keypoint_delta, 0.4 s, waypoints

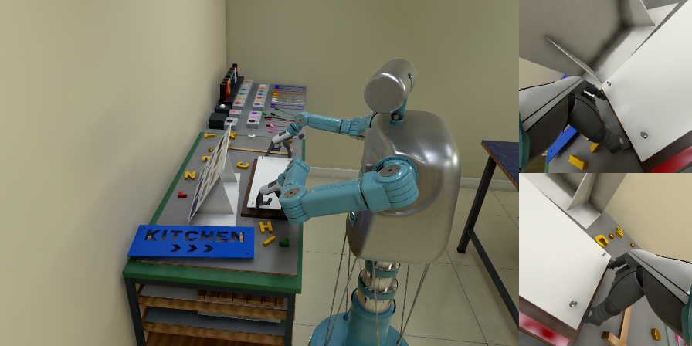R 115 941 1785, 0 100 -1, -99 0 13, 68, tips 17 -6 123, 19 109 123, 6 44 74. L 59 935 1331, 1 100 -2, 99 -2 -12, 62, tips 18 7 123, 19 -96 126, 7 -43 74. Base. Camera 1820, 1 50 86, 100 -2 0

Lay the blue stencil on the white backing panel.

R500475511507500500498501501t498496501i496497501m500500500 L499476488508501498489500501t497505501i498491499m500499499 B500499500
